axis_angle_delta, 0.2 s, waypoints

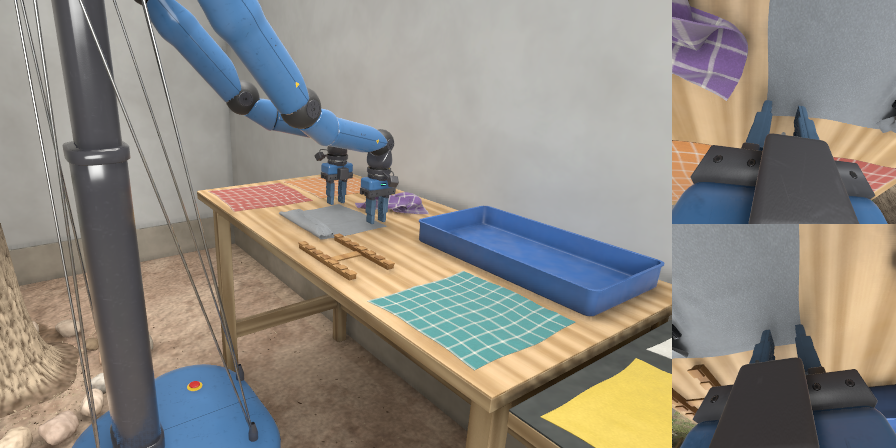R 592 -105 23, -2 0 -100, 100 0 -2, 32. L 592 116 25, -2 1 -100, -100 1 2, 33. Base. Camera -265 -1200 478, 52 79 -32, 84 -54 1

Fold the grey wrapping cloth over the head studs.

right position: 0.2 -0.1 -0.8; rotation: 0.33 -0.94 -0.03 0.5
left position: 0.2 -0.1 -0.8; rotation: -0.21 -0.98 -0.04 0.7
base: 0.0 0.0 0.0
